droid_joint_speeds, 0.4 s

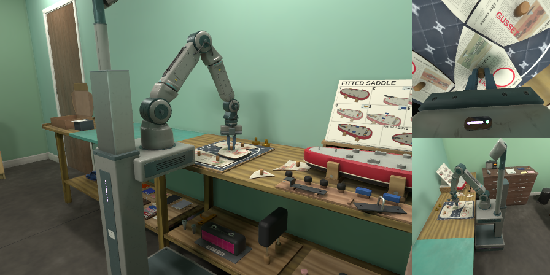R joints 14 34 -4 123 6 24 -65, 458 -120 46, 0 0 -100, 68 -73 0, 16. Torso joints 554. Base. Camera -701 -966 421, 73 65 -22, 66 -75 -3

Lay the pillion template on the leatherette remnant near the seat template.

[0.01, 0.03, 0.01, 0.00, 0.00, -0.03, -0.01, 1.00, 0.000, 0.000, 0.000, 0.000]
